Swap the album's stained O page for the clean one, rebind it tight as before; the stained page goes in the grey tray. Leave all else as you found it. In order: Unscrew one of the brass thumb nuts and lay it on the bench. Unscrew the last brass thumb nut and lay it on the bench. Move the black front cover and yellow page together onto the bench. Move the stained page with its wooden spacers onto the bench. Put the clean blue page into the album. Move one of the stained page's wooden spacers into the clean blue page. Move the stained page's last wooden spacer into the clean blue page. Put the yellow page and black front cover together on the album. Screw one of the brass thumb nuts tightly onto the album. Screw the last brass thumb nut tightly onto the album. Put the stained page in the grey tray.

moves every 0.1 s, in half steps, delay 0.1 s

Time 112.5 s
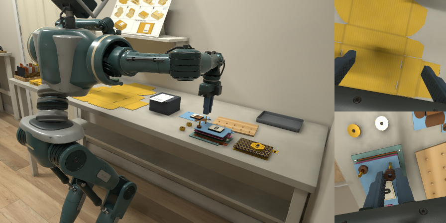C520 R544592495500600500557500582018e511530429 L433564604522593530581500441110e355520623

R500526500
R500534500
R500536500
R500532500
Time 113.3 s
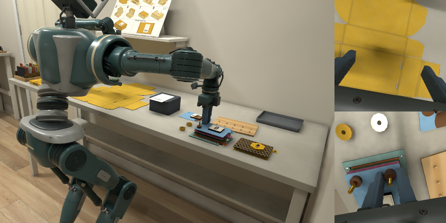C520 R544602495500600500557500582026e512532430 L433564604522593530581500441110e355520623

R500498500
hold
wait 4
R500480500
R500460500500500500540
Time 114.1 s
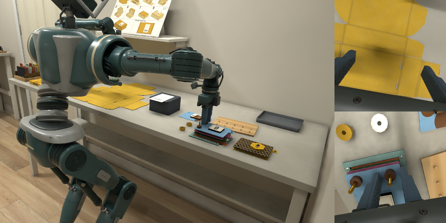C520 R544602495500600500557500582031e512532430 L433564604522593530581500441110e355520623

R500452500500500500540
R505454496500500500540
R524464480500500500540e492498490
R543476460500500500540
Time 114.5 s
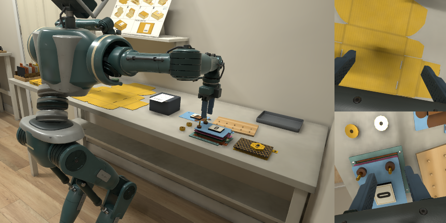C520 R544592495500600500557500582052e511530429 L433564604522593530581500441110e355520623

R559488445500500500540
R567496436499500502540
R572502432
R572508432
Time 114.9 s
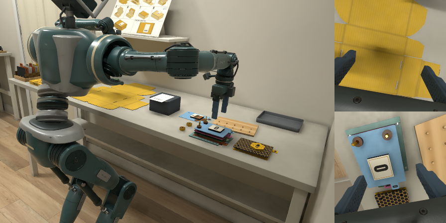C520 R556589484499600500557500582088e509529427 L433564604522593530581500441110e355520623

R569514432
R567522436
R564538441
R555552449
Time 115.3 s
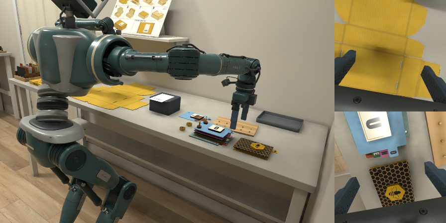C520 R572592469499600500557500582110e510530428 L433564604522593530581500441110e355520623

R535556465
R517548484
R505528496
R502510501
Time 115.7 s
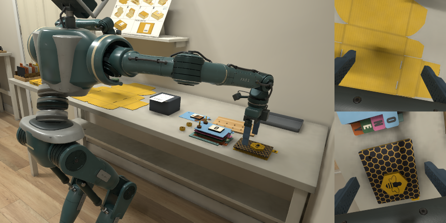C520 R580603461499600500557500582110e514535431 L433564604522593530581500441110e355520623

hold
hold
R498516499
R498534499
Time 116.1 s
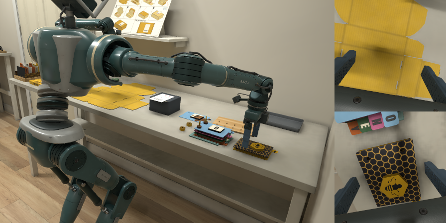C520 R580604461499600500557500582110e514535431 L433564604522593530581500441110e355520623

R500536500500498500500
R500526500500498500478
R498514499
R500506500
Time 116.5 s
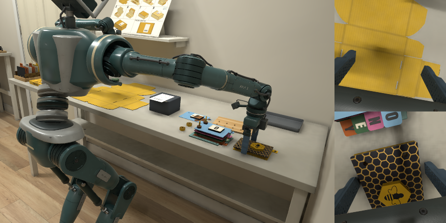C520 R580611461499600500556500583106e515536432 L433564604522593530581500441110e355520623

hold
hold
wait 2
R498484499500500500490
R497460501
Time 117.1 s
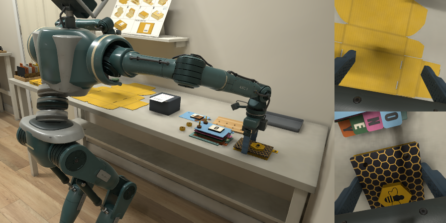C520 R580611461500600500556500583094e515536432 L433564604522593530581500441110e355520623

R494432506
R484418511
R468422522
R450436535500502500500
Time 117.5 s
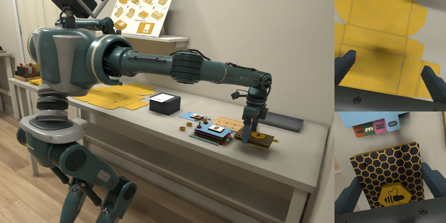C520 R578598462500600500556500583094e512532429 L433564604522593530581500441110e355520623

R436462548
R427484554
R422496555e482488484
R420500554
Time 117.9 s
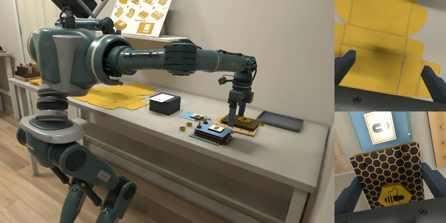C520 R565589472501600500557500582094e507526425 L433564604522593530581500441110e355520623

R427502551
R436504548
R457512532
R476520516
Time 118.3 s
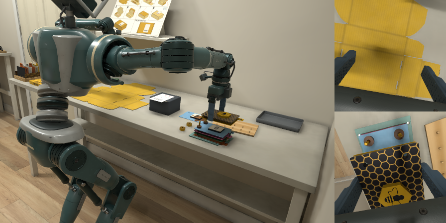C520 R549589483500600500557500582094e505524423 L433564604522593530581500441110e355520623

R490516505
hold
hold
hold
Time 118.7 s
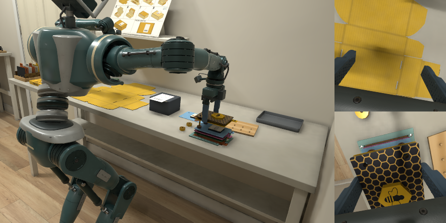C520 R545592485500600500557500582094e505525424 L433564604522593530581500441110e355520623

R502504501499500502500
R502508501
R500510500499498502500
R500510500
R500510500
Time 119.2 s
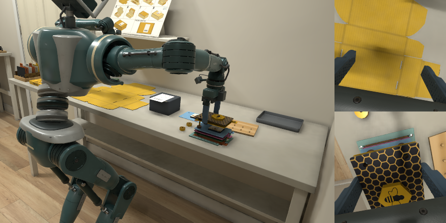C520 R546594485499600499557501582094e506525424 L433564604522593530581500441110e355520623

R500510500
hold
hold
hold
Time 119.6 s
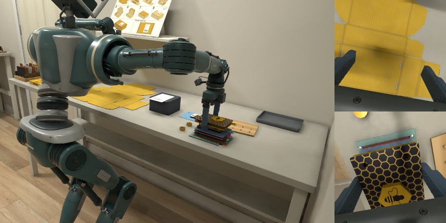C520 R546596485499600499556501582094e506526425 L433564604522593530581500441110e355520623

R500510500
R500520500
R500522500
R500518500
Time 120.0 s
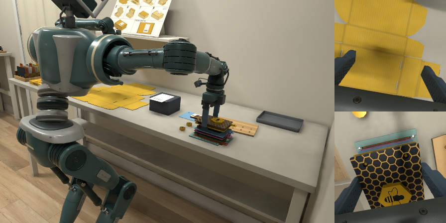C520 R546598485499600499556501583094e507526425 L433564604522593530581500441110e355520623

R500512500
R500506500500500500514
hold
R500498500
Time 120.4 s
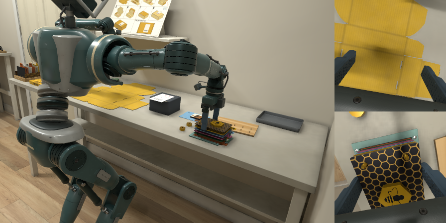C520 R546601485499600499557501582100e507526425 L433564604522593530581500441110e355520623

hold
hold
hold
R500480500
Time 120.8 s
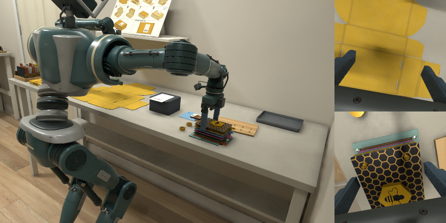C520 R546600485498600499557501582108e507526425 L433564604522593530581500441110e355520623

R500462500500500500460
R497456501500498500460
R489460503500492500460
R464472513500478500460
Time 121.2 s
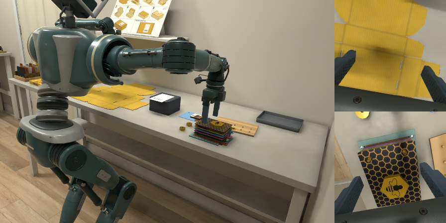C520 R545593485499600499555501583091e506525424 L433564604522593530581500441110e355520623

R437484523502462501460
R420500528503450499460
R416516531503444499500
R423540526500442500500
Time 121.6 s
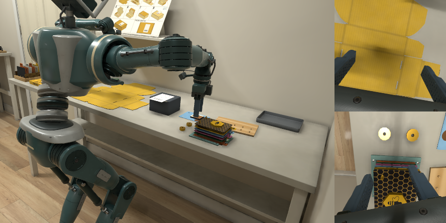C520 R531591490500600500527500596055e504523423 L433564604522593530581500441110e355520623

R438558521500446500500
R461558514502458501500
R482548506502472501500
R495528501500486500500
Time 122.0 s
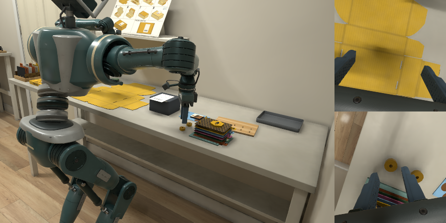C520 R519602494500600500491500600038e506525424 L433564604522593530581500441110e355520623

hold
R500500500
hold
R501502498
R503516499
R502528501
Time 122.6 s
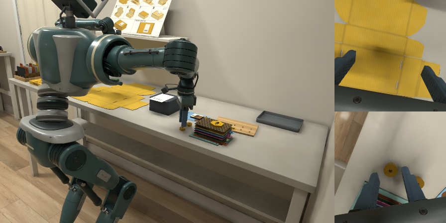C520 R519604494500600500487500599038e507525425 L433564604522593530581500441110e355520623

R502530501
R500524500500500500482
R500514500
hold
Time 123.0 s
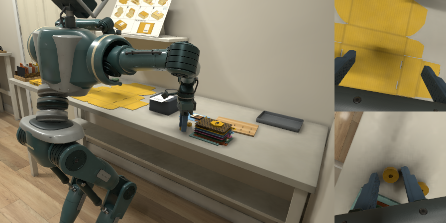C520 R519610495500600499487501599035e509527427 L433564604522593530581500441110e355520623

R500502500
hold
R500502500500500500492
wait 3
R503472499500488500500
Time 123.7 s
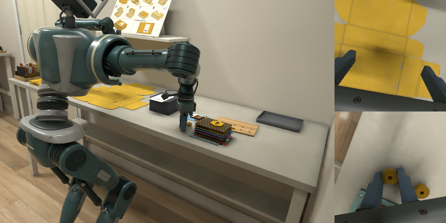C520 R519611495500600500487500599025e509528427 L433564604522593530581500441110e355520623

R505442499500474500500
R511416493503458499500e470478477
R524406484502444501500e468482476
R545412469500436500500
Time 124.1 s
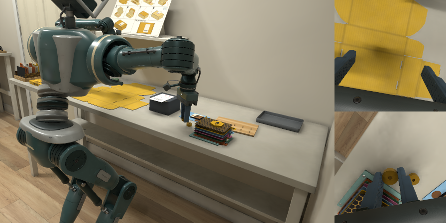C520 R521597493500600500464500593025e505524424 L433564604522593530581500441110e355520623

R560434459500436500500
R558468458500450500500
R547494465500466500500
R529502480500482500500
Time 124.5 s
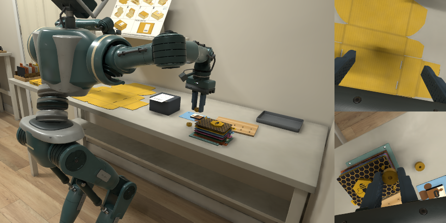C520 R533585485500600500429500571025e499521420 L433564604522593530581500441110e355520623

hold
hold
hold
hold
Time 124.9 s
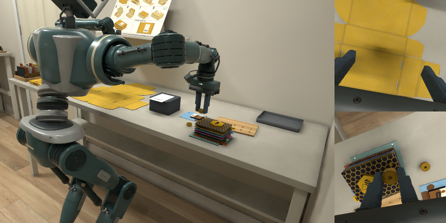C520 R535585483500600500426500567025e499520419 L433564604522593530581500441110e355520623

hold
R499516502
R499530502
R498532499
R498528499
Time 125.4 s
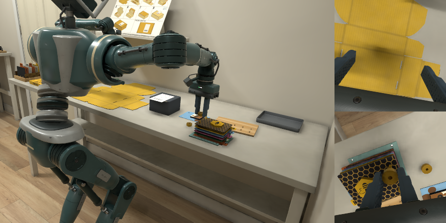C520 R535590484500600500426500567025e499521420 L433564604522593530581500441110e355520623

R500524500
R500518500
R500514500
R500512500
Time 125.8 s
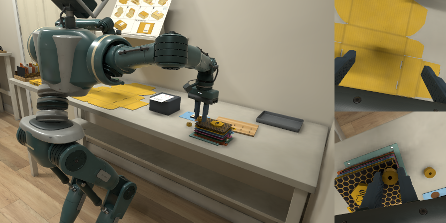C520 R535595484500600500426500567025e500521420 L433564604522593530581500441110e355520623

R500508500
hold
R500502500500500500500
hold
R500502500500508500490
R500502500500550500500
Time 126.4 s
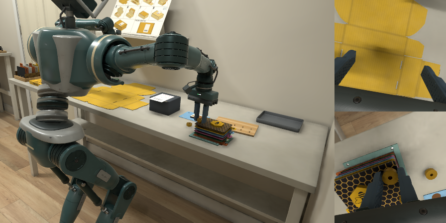C520 R535596484500600500426500567025e501521421 L433564604522593530581500441110e355520623

R500502500500594500500
R500502500500614500500
R500502500497620501500e503502502
R500502500497620501500
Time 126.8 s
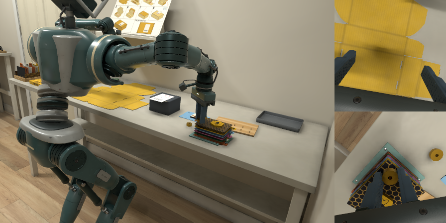C520 R535596484500600500475500597025e501520421 L433564604522593530581500441110e355520623

R500502500498618499500
R500502500498620499500
R500502500499618502500
R500502500499618502500
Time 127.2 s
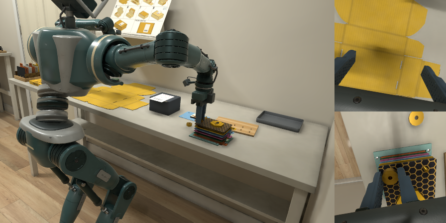C520 R535596484500600500561500579025e501520421 L433564604522593530581500441110e355520623

R500502500497618501500
R500502500497618501500e503502502
R501502498499618502500
R501502498499618502500
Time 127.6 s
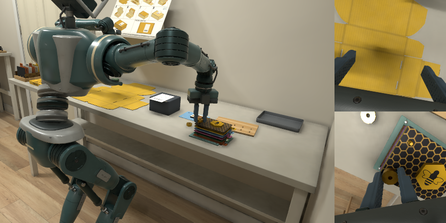C520 R535596484500600500600500502025e501519421 L433564604522593530581500441110e355520623

R500502500499618502500
R500502500499618502500
R500502500500618500500
R500502500500618500500
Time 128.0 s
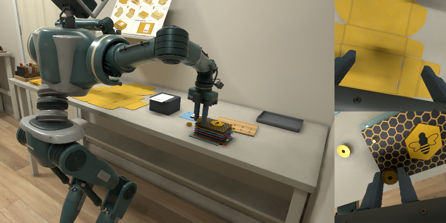C520 R535596484500600500564500423025e501517422 L433564604522593530581500441110e355520623

R500502500499618502500e502500501
R501502498497618501500
R501502498497616501500
R501502498498618499500
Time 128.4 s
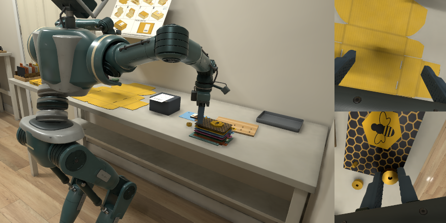C520 R535596484500600500480500402025e501516422 L433564604522593530581500441110e355520623

R501502498498618499500
R501502498497620501500
R501502498497618501500
R501502498499616502500
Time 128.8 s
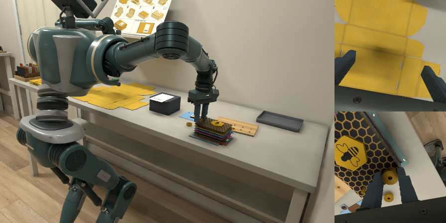C520 R535596484500600500411500455025e501514423 L433564604522593530581500441110e355520623

R500502500499600502510e500498500
R498502499499520502509
R500500500500430500500
R500500500500390500500
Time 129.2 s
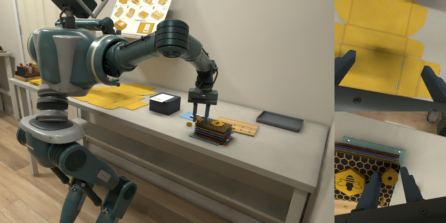C520 R535596484500600500401500510034e501513424 L433564604522593530581500441110e355521623

R500500500502384501500
R500500500502384501500
R500500500500382500500
R499500502500382500500
